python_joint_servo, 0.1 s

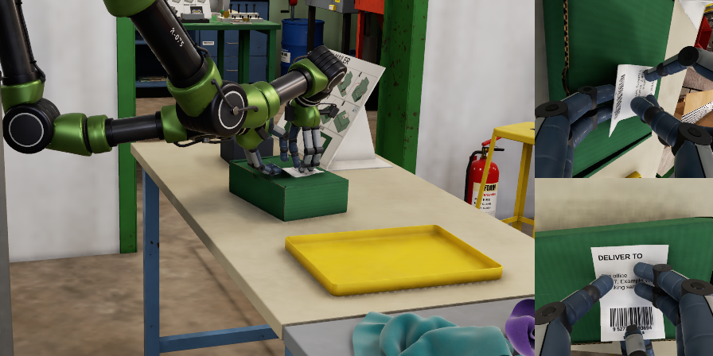R joints -11 33 69 -142 86 -67, 663 -33 892, 1 1 -100, -15 -99 -2, 21, tips 0 -20 145, 12 18 146, -12 18 146. L joints -39 3 97 114 40 59, 597 -30 904, 68 5 -73, 73 -12 67, 15, tips 0 16 145, 12 -16 146, -12 -16 147. Torso joints 628. Base. Camera -621 -1474 1384, 61 74 -26, 78 -63 3
right.servo_j([-0.200, 0.580, 1.207, -2.483, 1.503, -1.171])
right.gripper.move(0.021)
right.move_thumb(0.000, -0.020, 0.145)
right.move_index(0.012, 0.018, 0.146)
right.move_middle(-0.012, 0.018, 0.146)
left.servo_j([-0.680, 0.056, 1.687, 1.985, 0.706, 1.026])
left.gripper.move(0.015)
left.move_thumb(0.000, 0.016, 0.145)
left.move_index(0.012, -0.016, 0.146)
left.move_middle(-0.012, -0.016, 0.147)
torso.move(0.628)
base.move(0.000, 0.000, 0.000)

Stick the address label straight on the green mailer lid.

right.servo_j([-0.197, 0.577, 1.186, -2.476, 1.487, -1.185])
right.gripper.move(0.023)
right.move_thumb(0.000, -0.020, 0.146)
right.move_index(0.012, 0.018, 0.147)
right.move_middle(-0.012, 0.022, 0.148)
left.servo_j([-0.680, 0.058, 1.688, 1.990, 0.709, 1.021])
left.gripper.move(0.013)
left.move_thumb(0.000, 0.015, 0.145)
left.move_index(0.012, -0.015, 0.145)
left.move_middle(-0.012, -0.014, 0.146)
